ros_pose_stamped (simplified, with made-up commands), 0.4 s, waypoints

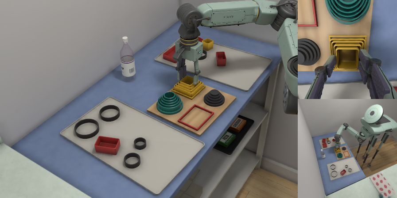R 642 -33 71, 0 0 -100, 100 -4 0, 48. Base. Camera 49 944 883, 49 -61 -62, -81 -59 -6
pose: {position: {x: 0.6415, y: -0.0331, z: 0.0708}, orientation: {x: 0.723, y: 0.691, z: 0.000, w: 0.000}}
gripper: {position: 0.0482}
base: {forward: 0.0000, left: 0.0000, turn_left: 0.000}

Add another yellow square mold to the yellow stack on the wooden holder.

pose: {position: {x: 0.6414, y: -0.0331, z: 0.0722}, orientation: {x: 0.723, y: 0.691, z: 0.000, w: 0.000}}
gripper: {position: 0.0632}
